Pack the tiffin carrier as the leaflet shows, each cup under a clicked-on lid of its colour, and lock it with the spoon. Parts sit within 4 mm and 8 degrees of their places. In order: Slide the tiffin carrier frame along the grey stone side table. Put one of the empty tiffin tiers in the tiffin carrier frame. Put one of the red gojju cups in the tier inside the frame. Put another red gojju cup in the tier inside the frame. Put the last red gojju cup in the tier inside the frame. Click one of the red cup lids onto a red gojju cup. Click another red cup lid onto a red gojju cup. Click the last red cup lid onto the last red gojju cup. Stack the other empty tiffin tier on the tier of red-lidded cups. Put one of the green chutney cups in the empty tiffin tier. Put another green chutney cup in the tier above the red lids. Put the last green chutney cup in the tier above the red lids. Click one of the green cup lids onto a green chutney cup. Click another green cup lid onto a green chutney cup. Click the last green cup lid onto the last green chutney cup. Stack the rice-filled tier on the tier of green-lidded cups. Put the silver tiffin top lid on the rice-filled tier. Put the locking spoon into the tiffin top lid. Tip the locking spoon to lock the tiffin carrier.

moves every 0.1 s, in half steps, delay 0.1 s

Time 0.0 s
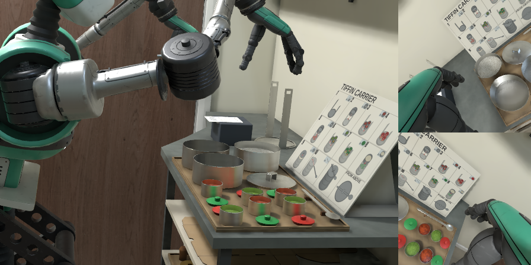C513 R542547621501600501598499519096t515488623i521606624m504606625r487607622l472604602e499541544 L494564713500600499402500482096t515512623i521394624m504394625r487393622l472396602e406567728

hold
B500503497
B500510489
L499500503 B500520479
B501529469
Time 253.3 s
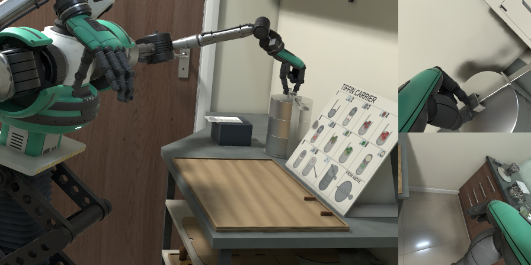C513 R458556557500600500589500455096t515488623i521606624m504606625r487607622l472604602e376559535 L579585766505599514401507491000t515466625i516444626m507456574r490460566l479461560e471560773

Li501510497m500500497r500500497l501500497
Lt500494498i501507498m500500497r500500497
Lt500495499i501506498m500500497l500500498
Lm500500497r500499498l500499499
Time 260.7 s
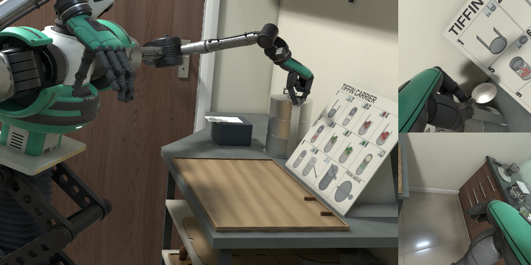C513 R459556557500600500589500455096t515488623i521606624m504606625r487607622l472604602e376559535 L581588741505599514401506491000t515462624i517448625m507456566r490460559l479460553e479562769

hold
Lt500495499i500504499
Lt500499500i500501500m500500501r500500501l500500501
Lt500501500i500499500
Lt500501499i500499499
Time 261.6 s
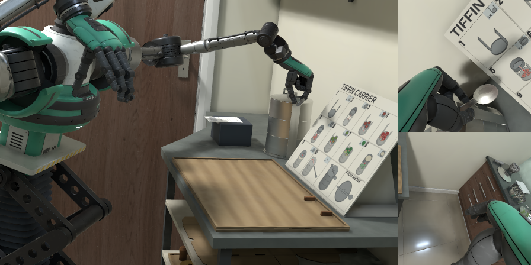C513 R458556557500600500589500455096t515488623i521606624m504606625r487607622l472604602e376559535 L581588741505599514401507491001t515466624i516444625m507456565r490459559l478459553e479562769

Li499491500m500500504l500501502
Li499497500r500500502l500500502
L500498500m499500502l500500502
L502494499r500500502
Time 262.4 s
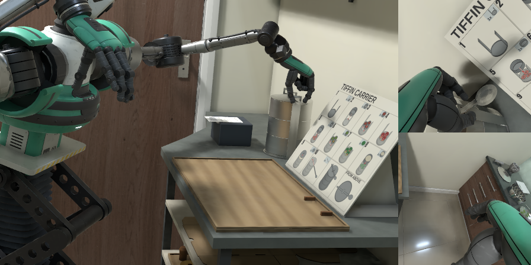C513 R458556557500600500589500454096t515488623i521606624m504606625r487607622l472604602e376559535 L581587741505599514401507491011t515472625i515435625m506457572r490459564l478461559e480562768

Lm500500502
L499500498r500500501
L500502496
L500502496
L501502493
L502502495
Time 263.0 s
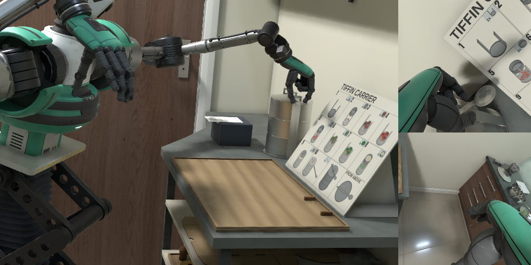C513 R458556557500600500589500454096t515488623i521606624m504606625r487607622l472604602e376559535 L581587740505599514401507491011t515472625i515435625m506457574r490459566l478461559e480562768

L501502497
hold
Lt500497500
Lt500494500i501503501
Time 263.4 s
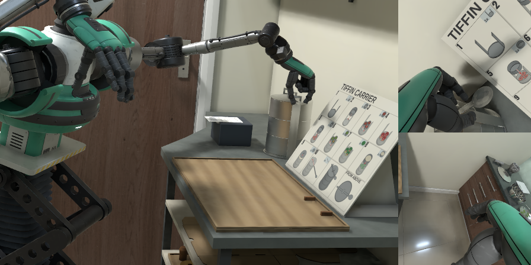C513 R458556557500600500589500455096t515488623i521606624m504606625r487607622l472604602e376559535 L582588739505599514401507491011t515472625i515435625m506457574r490459566l478461559e480563768

hold
Lt500495500i501504500
Lt500495500i500506500
Lt500495500i500506500
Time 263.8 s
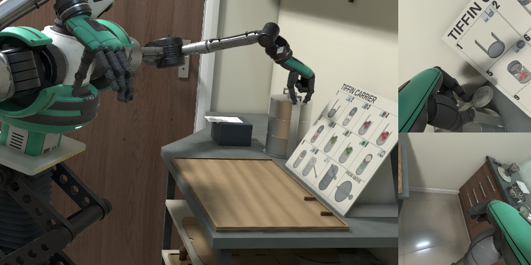C513 R458556557500600500589500455096t515488623i521606624m504606625r487607622l472604602e376559535 L582587739505599514401507491004t515466625i516438626m506457574r490459566l478461559e480563768

Lt499495500i500506500
Lt500498499i501503499
Lt500494497i501507497m500500499r500500499l501500499
Lt501489496i502511496m500500497r500500497l501500497
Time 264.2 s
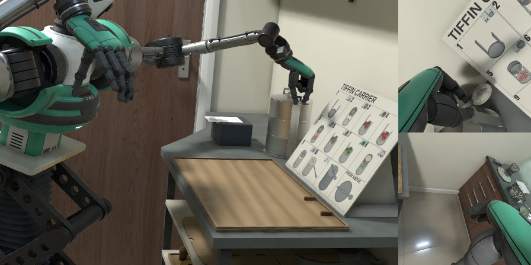C513 R458556557500600500589500454096t515488623i521606624m504606625r487607622l472604602e376559535 L582587739505599514401507491000t515463625i516441626m506457574r490459566l478461559e480563768

hold
Lm500500497r500500497
Lm500500497r500500497l501500498
Lm500500497l501499498
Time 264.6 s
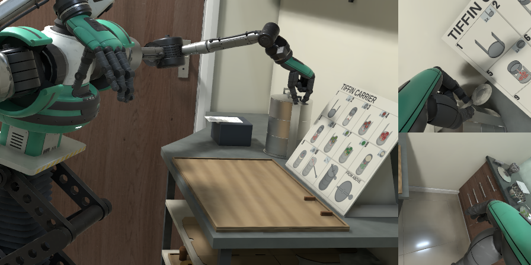C513 R458556557500600500589500454096t515488623i521606624m504606625r487607622l472604602e376559535 L582588739505599514401507491000t515463624i516442626m506457571r490460563l479461557e480563768

Lm500500497r500500497l500499498
Lm500500497l500500498
Lm500500497r499500497l500500498
hold
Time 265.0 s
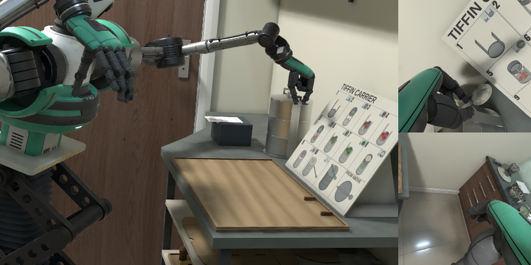C513 R458556557500600500589500455096t515488623i521606624m504606625r487607622l472604602e376559535 L582588739505599514401507491000t515462624i516442626m507456566r490460559l479460553e480563768

L500502500m500500497r500499498l500499498
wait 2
Lm500499499r499499499l500499499
hold
L499500503
L498498505r500498499
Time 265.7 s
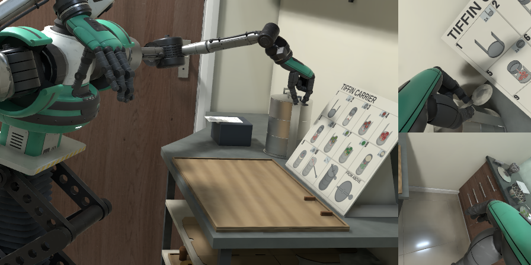C513 R458556557500600500589500455096t515488623i521606624m504606625r487607622l472604602e376559535 L582588739505599514401507491000t515463624i516442626m507455563r490458556l478458551e480563768

L499498510500502500500
L499500510
L499500510
L499500510
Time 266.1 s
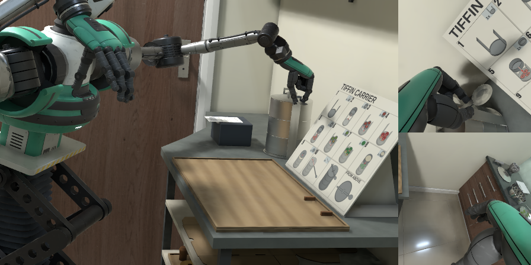C513 R458556557500600500589500455096t515488623i521606624m504606625r487607622l472604602e376559535 L581588741505599514401507491000t515463624i516442626m507455563r490457555l478458551e479562768

L499500510500502500500
hold
hold
hold
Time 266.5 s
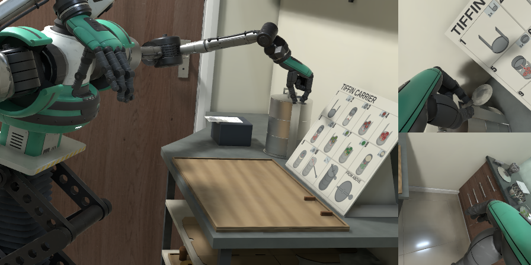C513 R458556557500600500589500455096t515488623i521606624m504606625r487607622l472604602e376559535 L581588742506599514401507492000t515463624i516442626m507455563r490457555l478458551e478562769

Lt501494498i501506498
Lt500499500i500501500
Lt500501500i500499500
Lt500502500i500498500
Lt500502500i500498500
Lt500503500i500497500
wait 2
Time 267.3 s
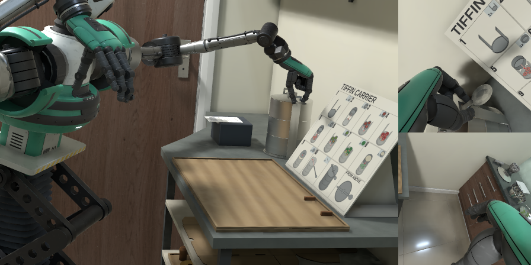C513 R458556557500600500589500455096t515488623i521606624m504606625r487607622l472604602e376559535 L581588742506599514401507492003t515465625i516439626m507455563r490457555l478458551e478562769

hold
hold
L499492498
L500478496
L501472486t500501500m500500502r500501502l500501501
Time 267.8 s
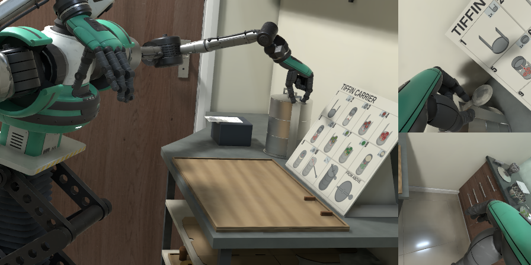C513 R458556557500600500589500455096t515488623i521606624m504606625r487607622l472604602e376559535 L581587742505599514401507492006t515467625i516438626m507455563r490457555l478458551e479562769

L503480464i499501500m500502504r500502504l500501504
L505490447m500501507r500504505l500501503
L504496438m500500504r500502506l501501505
L505502442m500500503r500501503l500500503
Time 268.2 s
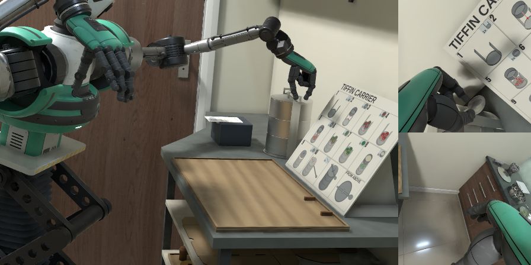C513 R458556557500600500589500454096t515488623i521606624m504606625r487607622l472604602e376559535 L582583734506599514401507492005t515468625i515438626m507457568r490460560l478459554e482562766

L503508457m500500502r500500502l500500503
L501514477r500500502l500500502
L500518496m500500502r500499503
L498516505m499500502r500500502
